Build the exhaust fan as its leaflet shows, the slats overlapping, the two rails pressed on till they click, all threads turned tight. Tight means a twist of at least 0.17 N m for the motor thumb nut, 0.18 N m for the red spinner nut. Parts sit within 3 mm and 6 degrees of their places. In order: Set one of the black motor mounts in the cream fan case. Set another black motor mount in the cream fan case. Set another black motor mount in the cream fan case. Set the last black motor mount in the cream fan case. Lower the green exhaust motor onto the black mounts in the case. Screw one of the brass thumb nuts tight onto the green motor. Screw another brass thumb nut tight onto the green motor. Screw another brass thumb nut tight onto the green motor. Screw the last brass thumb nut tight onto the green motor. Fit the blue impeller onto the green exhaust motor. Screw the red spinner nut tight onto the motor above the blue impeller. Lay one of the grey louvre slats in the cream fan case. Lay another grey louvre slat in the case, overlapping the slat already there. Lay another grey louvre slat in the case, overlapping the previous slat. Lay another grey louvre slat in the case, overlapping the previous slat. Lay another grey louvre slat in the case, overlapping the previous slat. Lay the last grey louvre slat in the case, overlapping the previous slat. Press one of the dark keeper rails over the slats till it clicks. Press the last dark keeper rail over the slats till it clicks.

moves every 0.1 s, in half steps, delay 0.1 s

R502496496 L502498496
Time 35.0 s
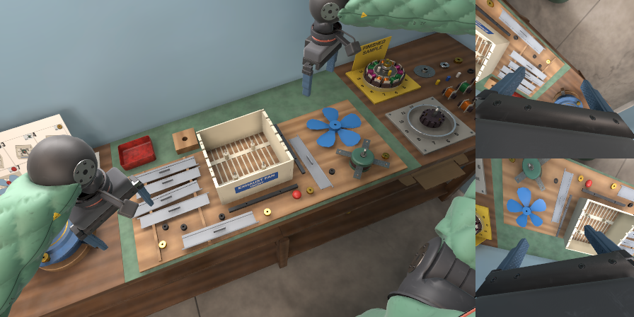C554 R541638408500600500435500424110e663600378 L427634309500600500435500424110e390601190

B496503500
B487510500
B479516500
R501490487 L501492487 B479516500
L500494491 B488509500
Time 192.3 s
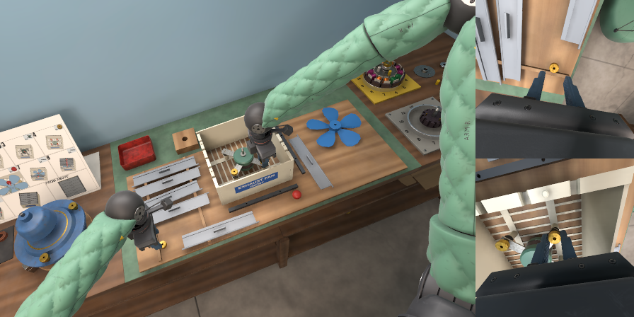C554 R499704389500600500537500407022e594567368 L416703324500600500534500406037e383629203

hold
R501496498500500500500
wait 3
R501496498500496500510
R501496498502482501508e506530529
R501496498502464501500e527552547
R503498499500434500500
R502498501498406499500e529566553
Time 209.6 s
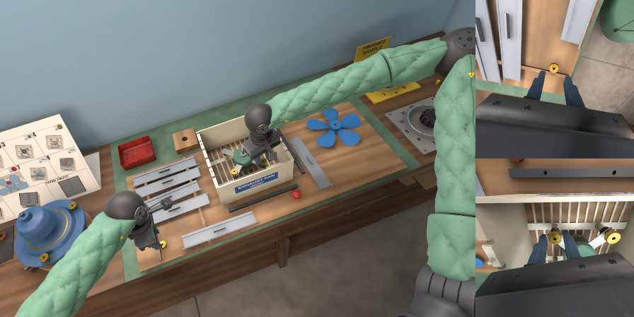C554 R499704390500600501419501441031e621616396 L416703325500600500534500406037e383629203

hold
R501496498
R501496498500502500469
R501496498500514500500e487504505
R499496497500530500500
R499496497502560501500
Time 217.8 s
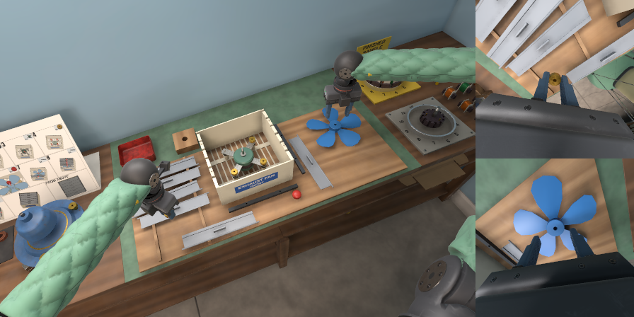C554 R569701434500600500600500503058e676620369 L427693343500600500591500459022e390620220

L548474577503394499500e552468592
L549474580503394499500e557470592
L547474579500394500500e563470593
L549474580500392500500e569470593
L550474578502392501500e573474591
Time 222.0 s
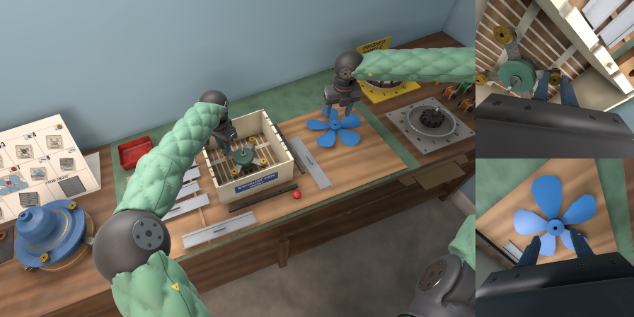C554 R569701433500600500600500503058e676619369 L465702405500600500424500565022e446608285

L499508497
L502496496
L500496496
hold
R502496496
hold
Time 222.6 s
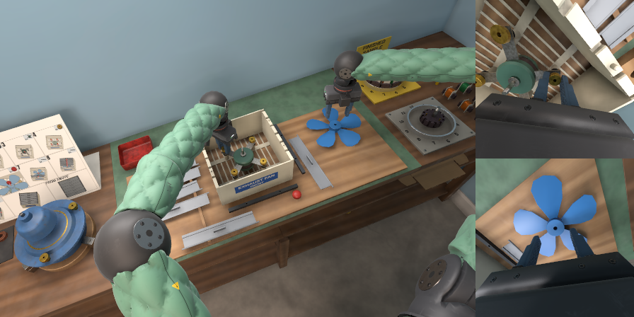C554 R569701433500600500600500503058e676619369 L465703406500600500424500565022e446608285

hold
L500496496500502500500
L500496496500514500500
L500496496500534500500
L500496496500566500500
L500496496502596501500
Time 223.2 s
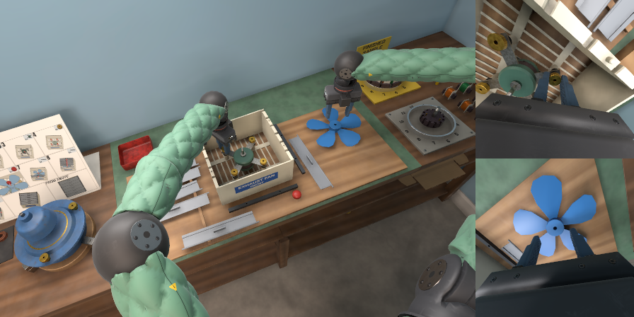C554 R569701433500600500600500503058e676619369 L465703406500600500437500578022e445610285

L500496496502610501500
L500496496500610500500
L500496496500612500500
L500496496500610500500
L500496496500608500500e494542513
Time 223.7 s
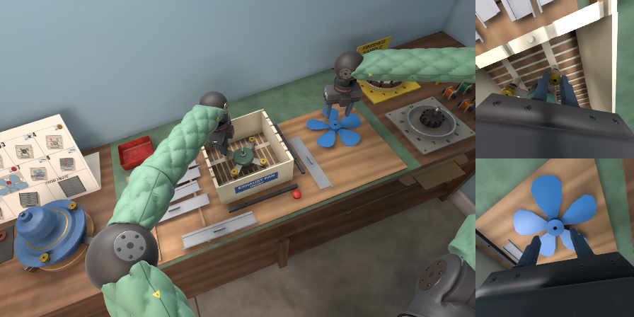C554 R569701433500600500600500503058e676619369 L465703406500600500532500595022e437618284

L499496497502612501500
L499496497502612501500
L499496497502612501500
L499496497499612502500
L499496497499612502500
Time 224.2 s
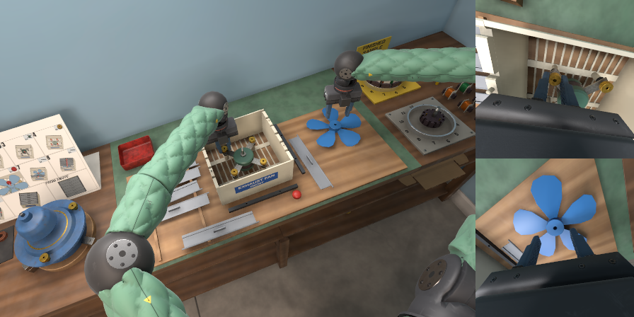C554 R569701433500600500600500503058e676619369 L465703405500600500598500520022e433626283

L501496498502612501500
L502496496502610501500e503530512
L500496496500610500500
L500496496500610500500
L500496496502610501500
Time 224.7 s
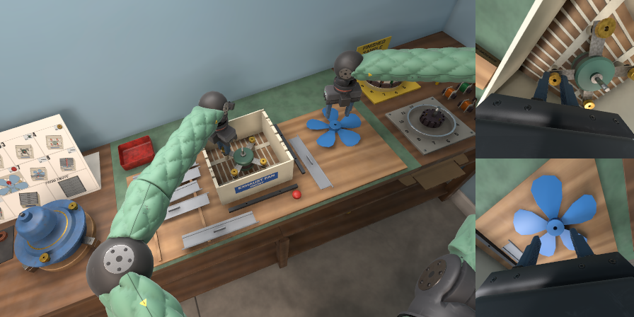C554 R569701433500600500600500503058e676619369 L465703406500600500568500426022e430632283

L502496496500612500500
L502496496500610500500
L502496496500610500500e509526513
L502496496500610500500
L502496496501612503500
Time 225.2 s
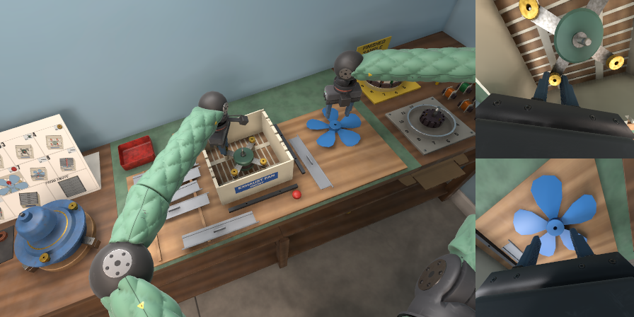C554 R569701433500600500600500503058e676619369 L465703406500600500471500404022e428638283

L502496496502612501500
L500496496500610500500
L500496496499610502500
L500496496499604502500
L502496496500566500500
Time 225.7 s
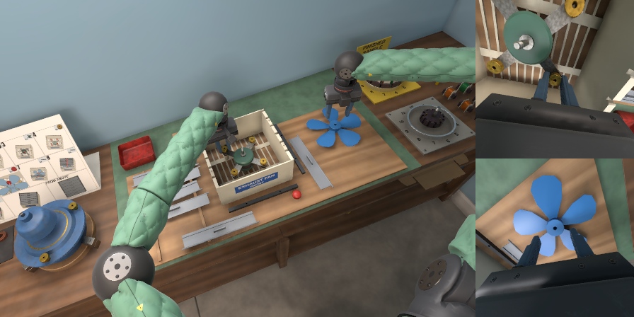C554 R569701433500600500600500503058e676619369 L465703406500600501403500476022e427642283

hold
hold
hold
L500496496500484500510
L500496496500464500509e516498514
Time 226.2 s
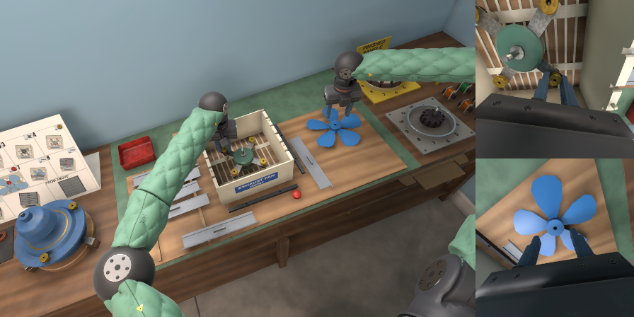C554 R569701433500600500600500503058e676619369 L465703406500600501400500494022e427644284

L500496496500432500500
L502496496500402500500
L502498496498390499500
L501498498498388499500
L501498498500388500500
